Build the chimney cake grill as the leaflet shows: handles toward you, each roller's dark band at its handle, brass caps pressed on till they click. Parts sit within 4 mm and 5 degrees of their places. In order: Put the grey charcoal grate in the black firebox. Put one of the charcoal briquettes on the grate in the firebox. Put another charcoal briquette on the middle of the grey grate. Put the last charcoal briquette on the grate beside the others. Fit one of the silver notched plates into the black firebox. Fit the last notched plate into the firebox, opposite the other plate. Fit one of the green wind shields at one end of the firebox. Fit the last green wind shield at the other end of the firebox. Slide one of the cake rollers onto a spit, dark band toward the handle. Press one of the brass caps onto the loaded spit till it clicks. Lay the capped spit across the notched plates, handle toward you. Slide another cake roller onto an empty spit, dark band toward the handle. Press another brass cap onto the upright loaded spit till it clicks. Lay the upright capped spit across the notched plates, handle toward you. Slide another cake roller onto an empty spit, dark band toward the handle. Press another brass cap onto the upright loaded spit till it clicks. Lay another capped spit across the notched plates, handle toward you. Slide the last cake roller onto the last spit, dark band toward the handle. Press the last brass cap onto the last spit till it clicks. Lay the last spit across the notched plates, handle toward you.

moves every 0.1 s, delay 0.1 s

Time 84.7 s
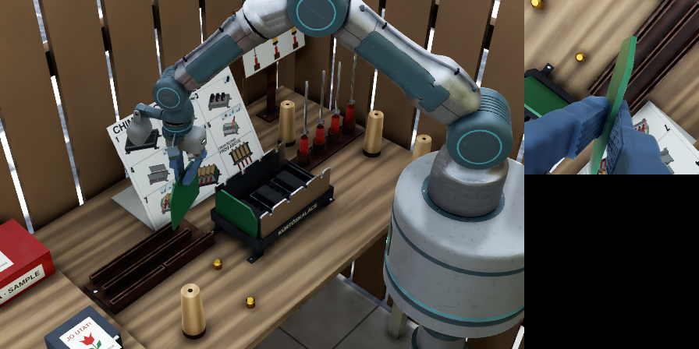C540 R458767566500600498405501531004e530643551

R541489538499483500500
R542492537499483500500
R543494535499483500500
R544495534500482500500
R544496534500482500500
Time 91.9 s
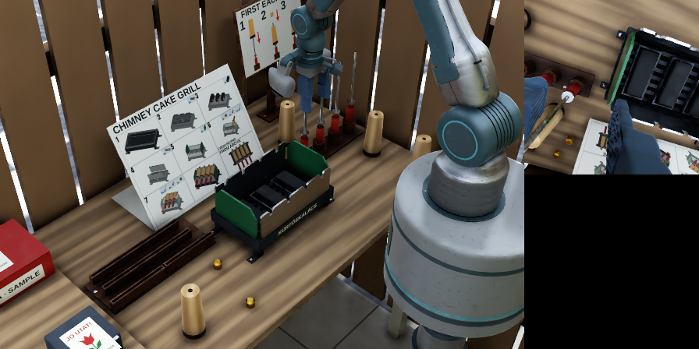C540 R530758630500600501433501425060e570623580

R487499547500496499500
R486512546501496499500
R486525541502496499500
R486534537502497500500
R487539535502497500500
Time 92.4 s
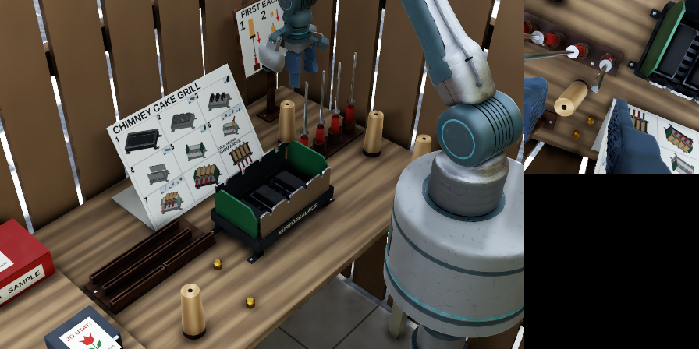C540 R523760655502600502439502421060e564639596

R488540534502496500500
R489541531502497500500
R491542527502497500500
R494537517
R498528507
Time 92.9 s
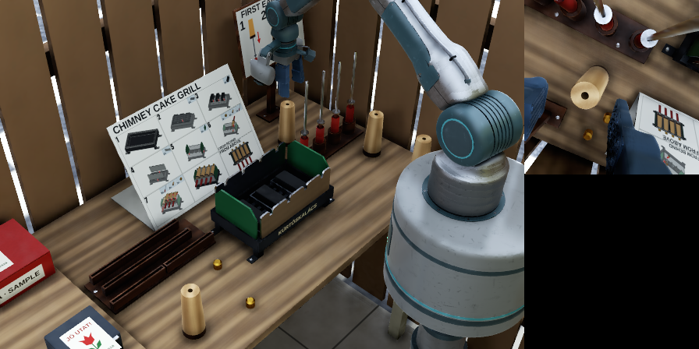C540 R518779671503600503443504418060e558657607

R500515501
hold
hold
hold
R500509499
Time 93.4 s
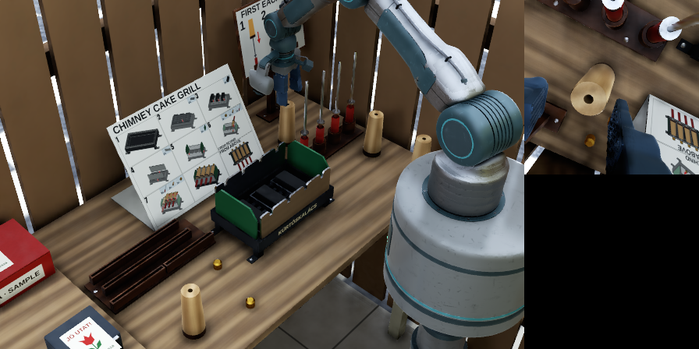C540 R517787673503600504444505417060e556663609

R500518499
R500526499
R500527499
R501525498
R501520499
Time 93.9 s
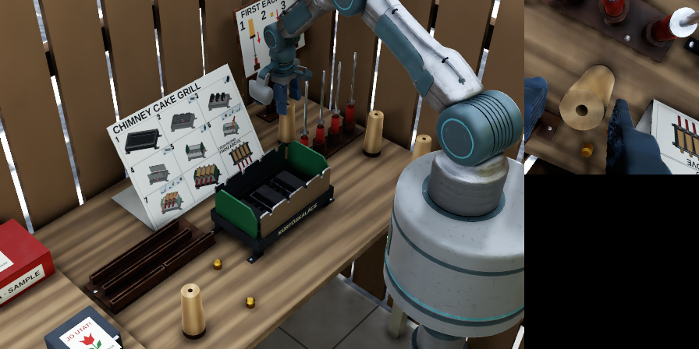C540 R517796673503600504444504417060e555669612

R502512502
R504506504
hold
hold
hold
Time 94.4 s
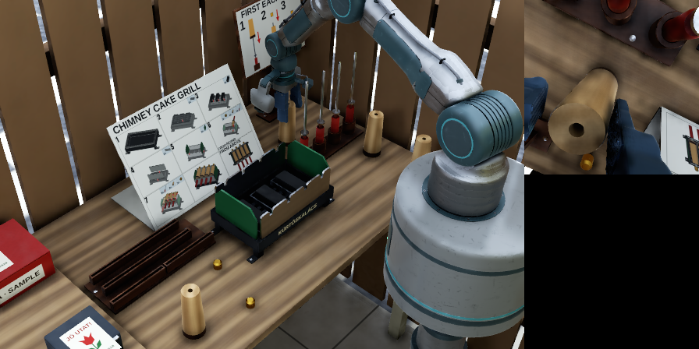C540 R518802675502600504444504417060e555674614

R500500499500500500460
R501500499500500500460
R501500499500500500460
hold
R500500499501500500460
R500500499501500500490
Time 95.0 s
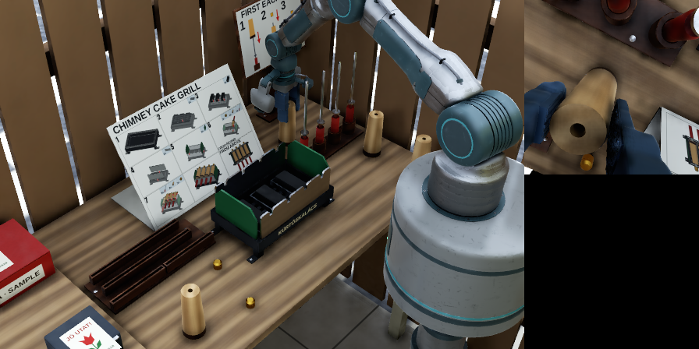C540 R518802675502600504444504417044e555674613

R500495499500500500490
R501485499500500500490
R502471499500503500500
R503459498500507500500
R503452497500511501500
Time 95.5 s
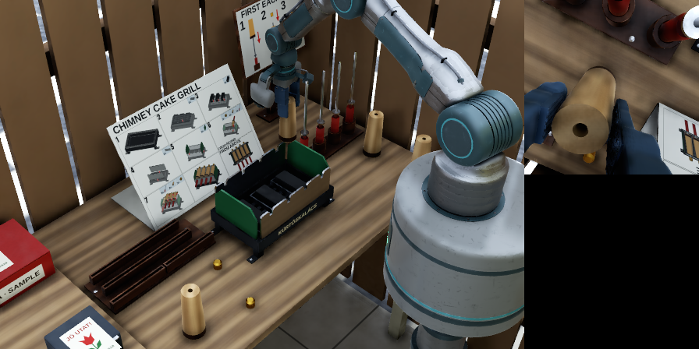C540 R518794675503600504441504419043e557666611

R505449495500515502500
R505448494499517502500
R503447494499517501500
R501447495499517501500
R500447495499517502500
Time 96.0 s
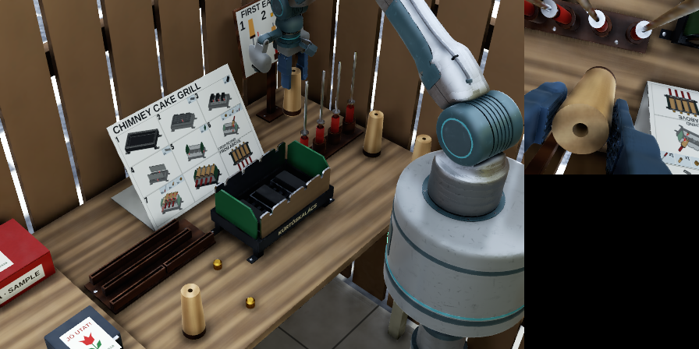C540 R520769673500600503423502437043e562651605

R503447495499518502500
R507447494499518501500
R513448492499517501500
R519450491499517502500
R525454490499517502500
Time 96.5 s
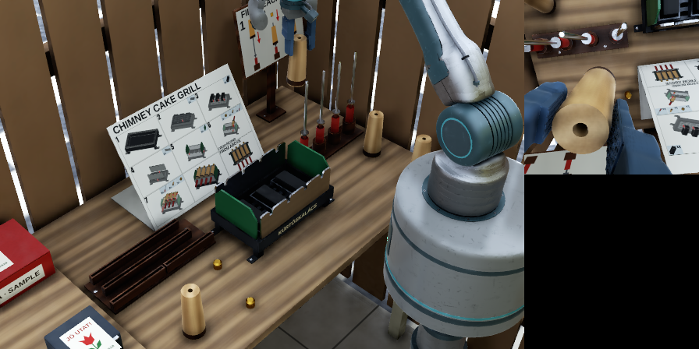C540 R522741670498600501406499465043e569636596

R529457489498517501500
R530468489498514500500
R527483490499509500500
R519500493500505500500
R511512496500503500500
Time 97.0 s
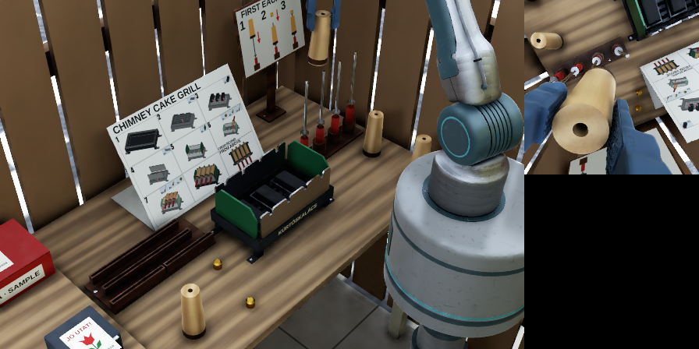C540 R536722665496600500400496491043e580623587

R505515497
R502509498
hold
hold
R500502500500500497500
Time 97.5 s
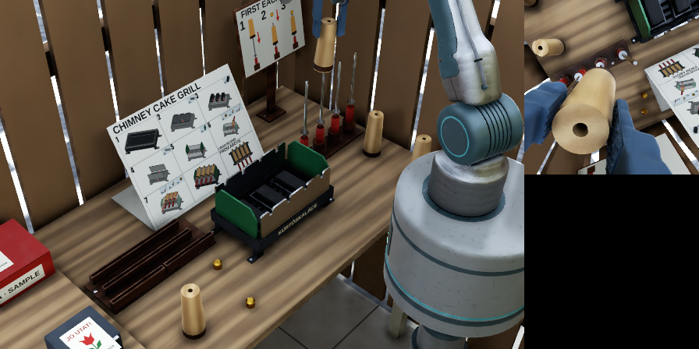C540 R539727664496600500400496494043e581623587

R499506500500500495500
R499510499500500495500
R500511499
R500514499
R501519499
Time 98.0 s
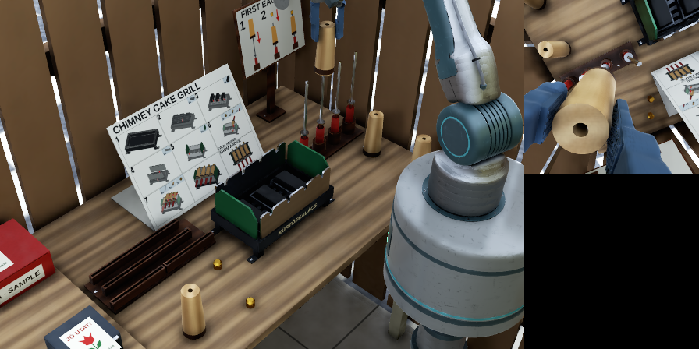C540 R539730665502600500400502494043e578626589

R501529498
R501537498
R501543499
R501544499
R501545499
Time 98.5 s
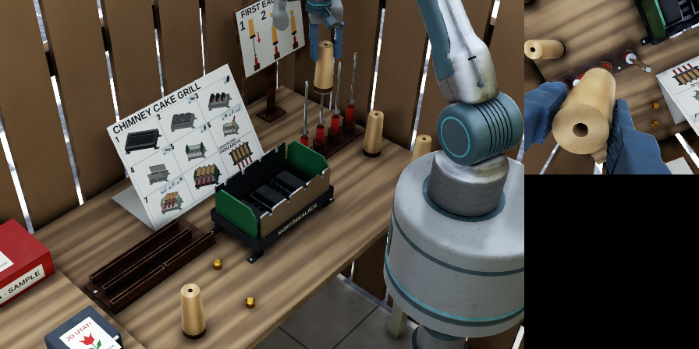C540 R539747665501600500400501494043e575631594

R500544499
R500539498
R501531498
R501521498
R501513499
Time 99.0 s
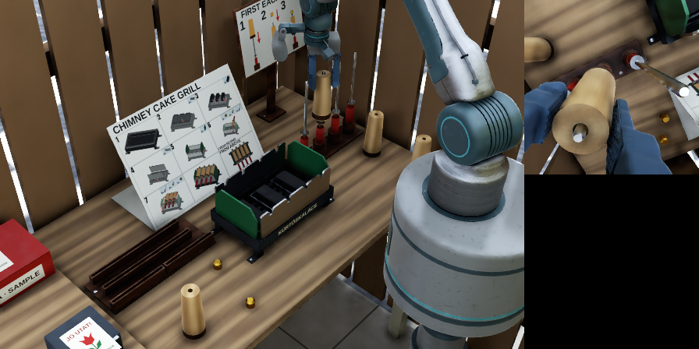C540 R539770665501600500400501494043e571642603

R501506499
hold
hold
R500501499500500500513
hold
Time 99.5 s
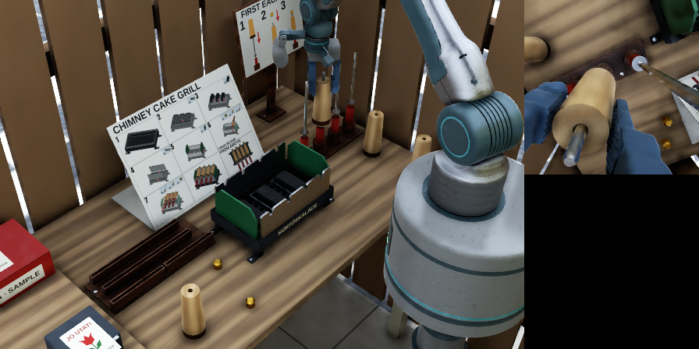C540 R539772665501600500400501494043e570643604

hold
R501500498
R500494498
R498486498
R498477499
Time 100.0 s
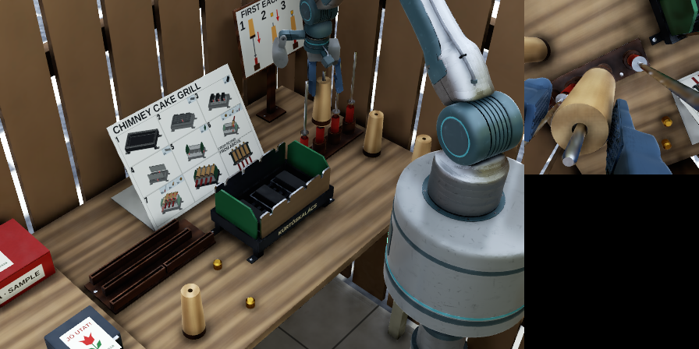C540 R539772665501600500400501494056e570642603

R499471499
R500464499500497500500
R500460498499493501500
R500463499499490502500
R499473499500489502500
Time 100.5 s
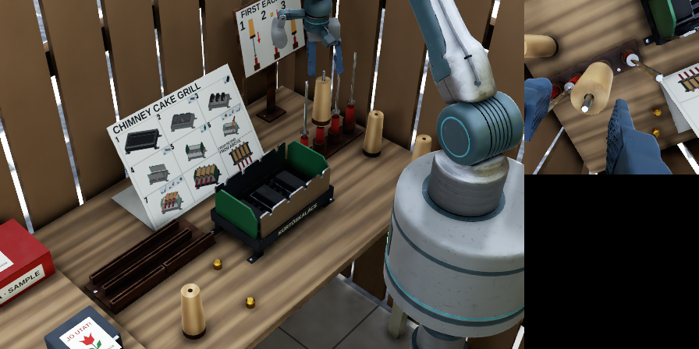C540 R538755665501600500401501489056e574634597

R497490500500488502500
R496509500500488503500
R494521504500486503500
R490525507500483504500
R484523510500482504500
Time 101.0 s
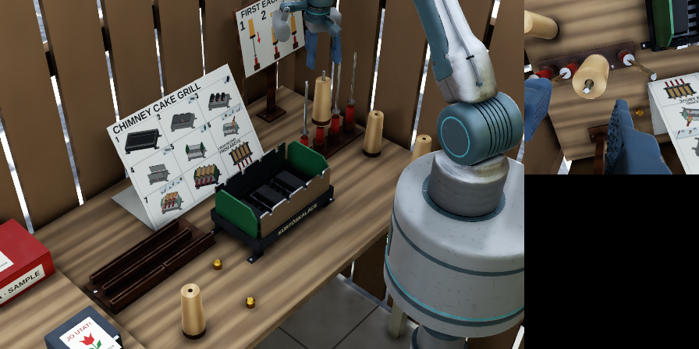C540 R536752666496600499406496467056e574634597

R480520511501482504500
R478519511502481504500
R479521509502481504500
R480524507502482505500
R482525505502482505500
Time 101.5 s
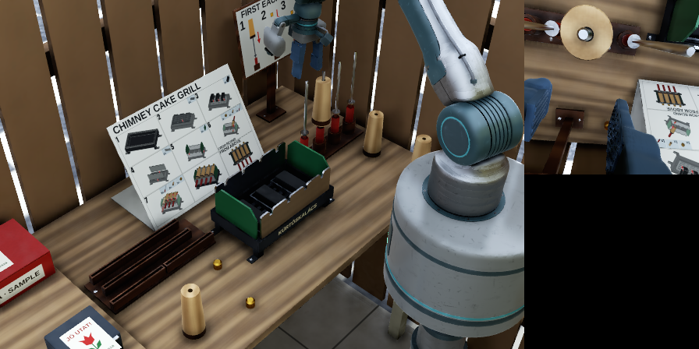C540 R524765672489599498426490434056e568647606

R483526504502482505500
R484527503503482505500
R484528503503482505500
R484527503504482505500
R485528502504482504500
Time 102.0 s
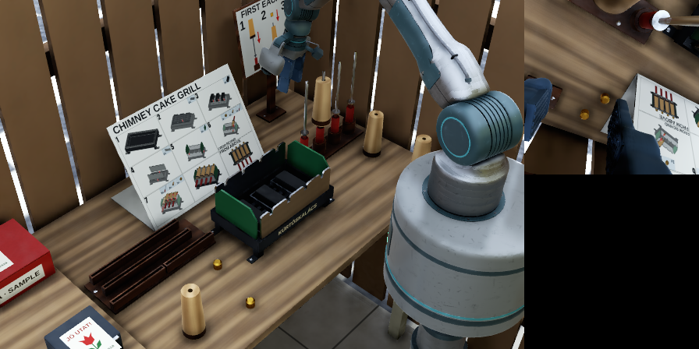C540 R516778675482598497450488414056e564657611

R486528501504482504500
R486528502504482505500
R486528502504482505500
R486528501504482505500
R486529501505482505500
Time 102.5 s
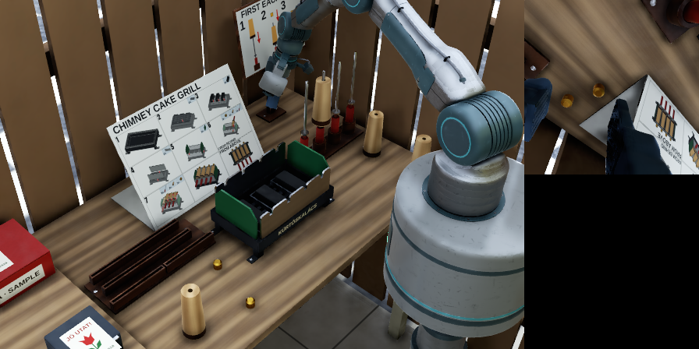C540 R508793677476597496483492402056e560670616

R487530501505483505500
R487532501505485504500
R488531500504489503500
R490527499502495502500
R494518499
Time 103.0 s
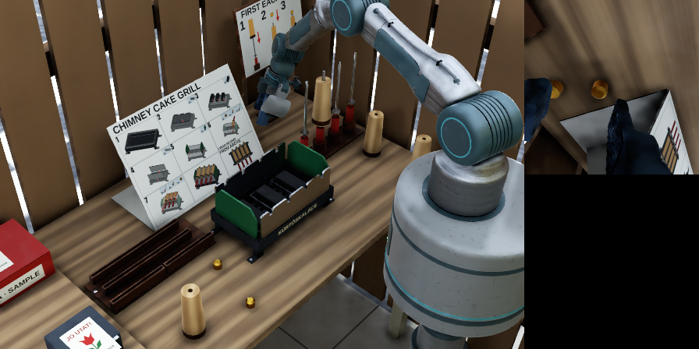C540 R500809678471595496512499401056e557686618

R498508499
R500501499
R501500498500499500500
hold
hold
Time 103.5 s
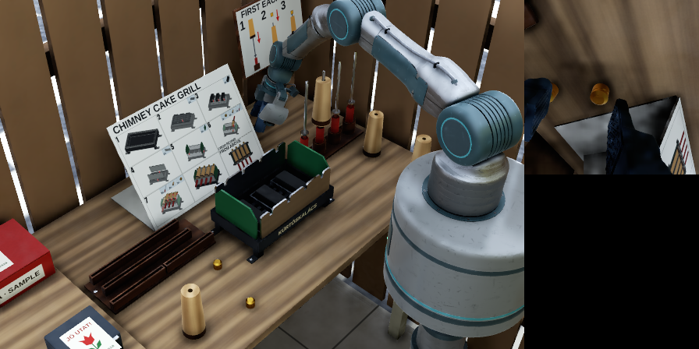C540 R499814678470595496514500401056e556691619

R498509498500501500482
R495519498
R493524498501500500500
R494521499
R496515500
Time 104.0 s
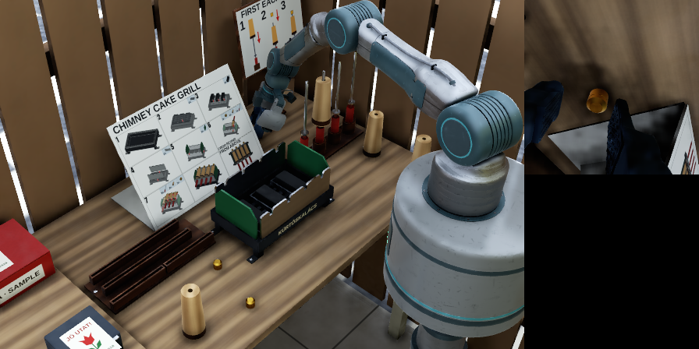C540 R497821677470595496513500401038e554698619

R498509502
R499504502
hold
hold
hold
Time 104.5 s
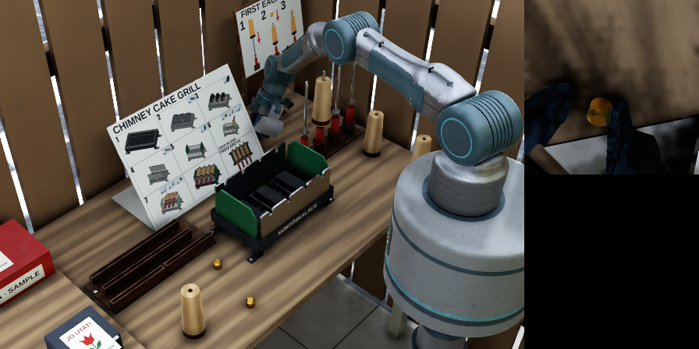C540 R495825678470595496513500401038e554703619

R501500499500500501462
hold
hold
hold
hold
hold
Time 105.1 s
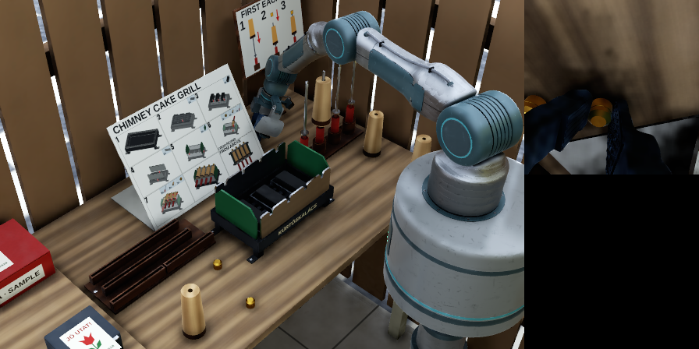C540 R496825678469595496513500401020e554703619

R501495499
R502488499
R504481500
R506477500
R508476499
